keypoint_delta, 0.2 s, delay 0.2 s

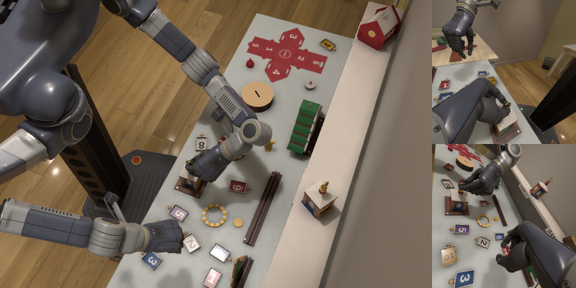R -168 1056 346, 0 100 0, 93 0 36, 8, tips 15 30 124, 16 62 125, 6 44 74, -10 40 66, -21 39 60. L -123 1090 587, -55 75 37, 55 -1 83, 0, tips 15 -39 124, 17 -53 125, 6 -45 62, -10 -43 56, -22 -42 51. Base. Camera 1208, -4 86 51, 100 4 0

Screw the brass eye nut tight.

R500500500504500502496500499t500500500i500501500m501500500r500500500l500500501 L500500500508500512493500489t500515501i499483501m500501507r500502506l501502505 B500500500
